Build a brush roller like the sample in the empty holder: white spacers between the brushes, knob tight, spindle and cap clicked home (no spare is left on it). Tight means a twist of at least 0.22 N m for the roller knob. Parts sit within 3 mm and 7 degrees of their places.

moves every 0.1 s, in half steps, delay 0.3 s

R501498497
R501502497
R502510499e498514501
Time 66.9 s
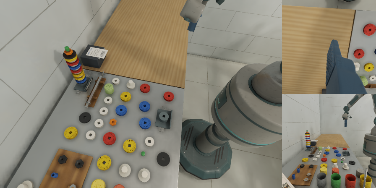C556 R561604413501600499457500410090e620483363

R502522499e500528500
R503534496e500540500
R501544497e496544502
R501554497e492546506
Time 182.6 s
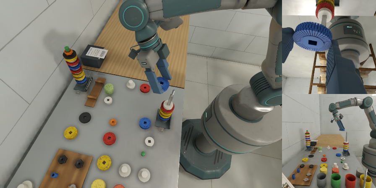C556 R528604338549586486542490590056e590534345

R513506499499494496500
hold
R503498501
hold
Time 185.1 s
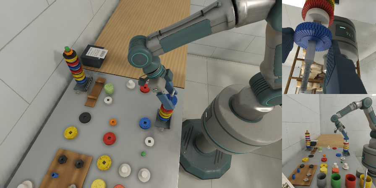C556 R538633337559581493524491597056e585537343

R503502501
hold
hold
R503496501500500500516
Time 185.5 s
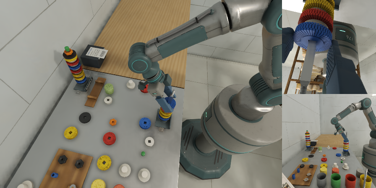C556 R538637337558581493524491597056e584538343

hold
hold
hold
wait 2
R499494503
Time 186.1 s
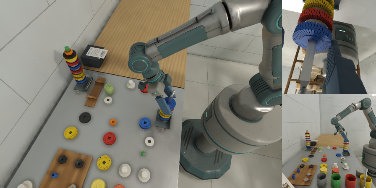C556 R538637338559581493524491597072e584538343

R492490507
R481480511
R469472515
R458468513498502501500
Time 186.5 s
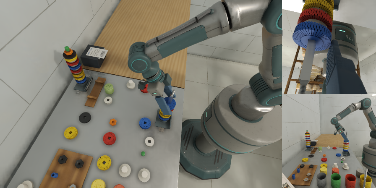C556 R537636338558581493524491597072e583539344

R454470508496504499500
R453482493491506499500
R452504472487508498500
R446528449488504502500
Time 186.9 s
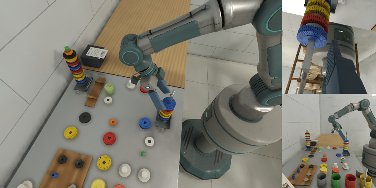C556 R529631340558581492525492596072e580541345

R439550432494492508500
R439564420502478512500
R442570417510468512500
R449566419512468508500
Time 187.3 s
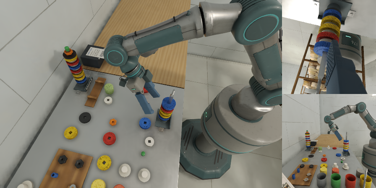C556 R518634333558580484528499596072e571548345

R463560429510474500500
R480556446507482495500
R494552463505488493500
R503542476504494496500
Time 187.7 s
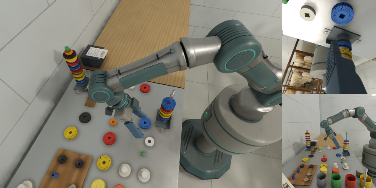C556 R504649314556583503505493600072e558566329

R507530489
R508518497
hold
hold
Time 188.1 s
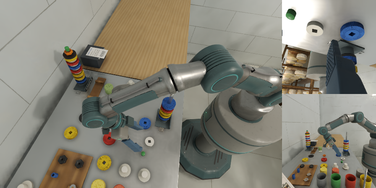C556 R504659308558581509499489599072e554574324

hold
R508500499500500500484
R516506500
R526512499
R534518501
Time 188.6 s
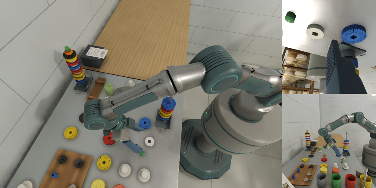C556 R504660308558581509499490599072e554575323

R540526500
R540532500
R536534496
R530534495
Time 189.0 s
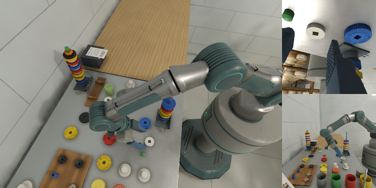C556 R510664308558581509499490599056e556570323

R522530496
R514522495
R508510497
hold
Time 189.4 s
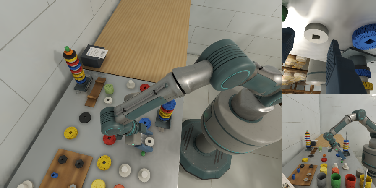C556 R516671307558581509499489599056e557569322

hold
R502498500500500500470
hold
hold
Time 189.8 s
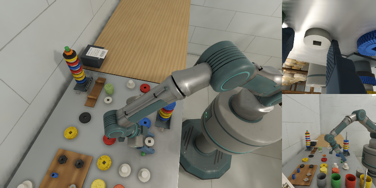C556 R518674307559581509499490599056e557570322

hold
hold
hold
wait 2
R502490502
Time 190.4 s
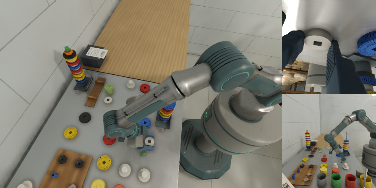C556 R517674307559581509499490599040e557570321

R502478502
R502456502
R504434504500504500500
R507408509504510498500
R512388519508520495500
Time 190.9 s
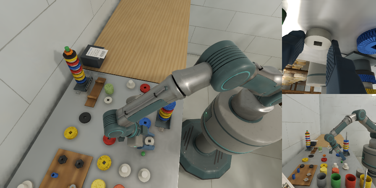C556 R517672307558581509499490599040e558568322

R516376528509530495500
R524370536511536492500
R530370537504534493500
R532372537497528497500
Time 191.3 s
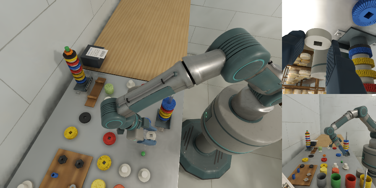C556 R519652309560580506509486599040e565557327

R536374538489518501500
R541378539483508507500
R542390545484498508500
R544410554490490507500
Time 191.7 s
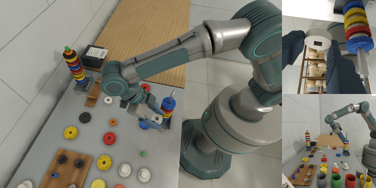C556 R524625317562578492531485594040e576544336

R538434558500488504500
R534456556506490500500
R527478546509492497500
R517498530508494497500
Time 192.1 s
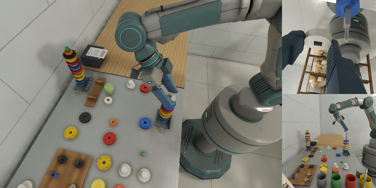C556 R533604327557581486530496595040e590534342

R510506516
R507504506502498499500
hold
hold
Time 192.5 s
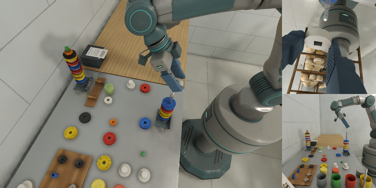C556 R537600335559581493525490596040e593533343

hold
R501510502
R501524502
R501536502
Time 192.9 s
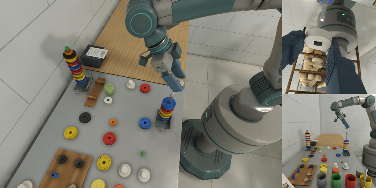C556 R537601335559580494524490596040e593533343

R503540501
R503540501
R503536501
R503534501
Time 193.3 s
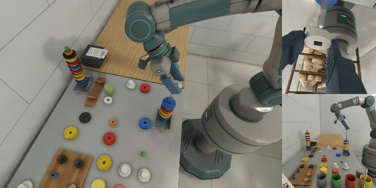C556 R537607335559580493524490596040e591534343

R503534501
R503528501
R503520501
R503516501
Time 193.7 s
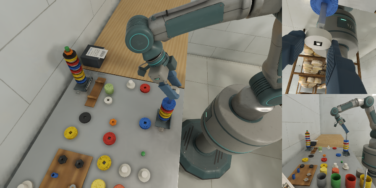C556 R537615335559580493524490596040e589535343

R502518499
R502526499
R502534499
R502542499
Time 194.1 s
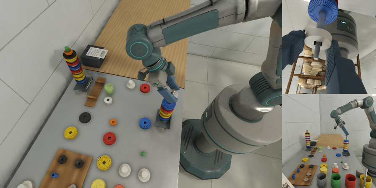C556 R537620336559580493524490596040e588535343

R503544501
R503536501
R502524499
R502510499
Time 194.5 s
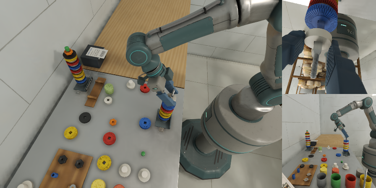C556 R537627335559580494524490596040e586537342

hold
hold
hold
R503496501500500500532
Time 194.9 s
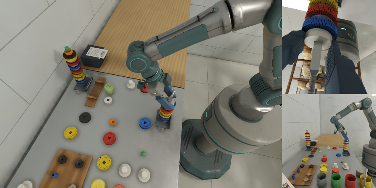C556 R537633335559580494524490596040e584538342

hold
hold
hold
hold
hold
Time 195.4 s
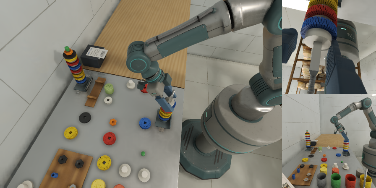C556 R537633336559580494524489596064e584538342

R498494501
R492488507
R479478512
R465468515
R459468517498504501500
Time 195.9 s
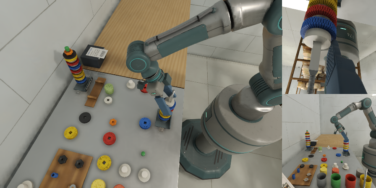C556 R536632336559580494524490596072e583538343

R462476518496510501500
R474490523494522502500
R488512529493538503500
R498530536491556504500
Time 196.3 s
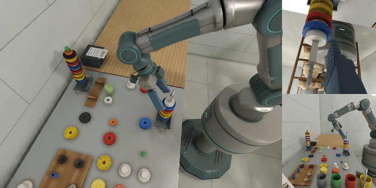C556 R529627339559580492526490596072e580541344

R506540542492570506500
R509542547497580507500
R511542548503584503500
R510540549507584501500
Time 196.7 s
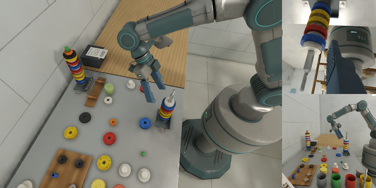C556 R526633346548581465562497579072e581541354

R509538549510584499500
R506536548507584499500
R503534546504582499500
R501532546502582498500
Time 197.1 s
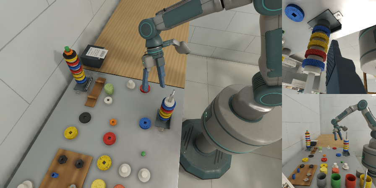C556 R528642357519583447596495527072e591536363

R496528545500582498500
R492528543496580499500
R490528543494572501500
R492528540496560500500
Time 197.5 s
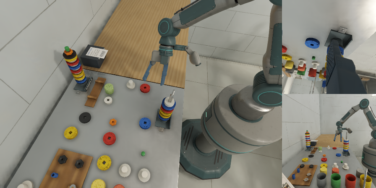C556 R528649365490584446596494473072e597533366

R494530534497548500500
R495530523497536500500
R496526512497520500500
R498518503500508500500
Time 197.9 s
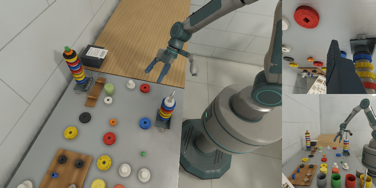C556 R526655374465582455571491430072e602531369

hold
hold
hold
hold
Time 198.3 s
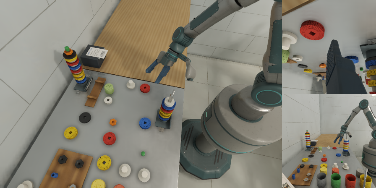C556 R525660377460582459561490421072e601533371

hold
hold
R500498496
hold
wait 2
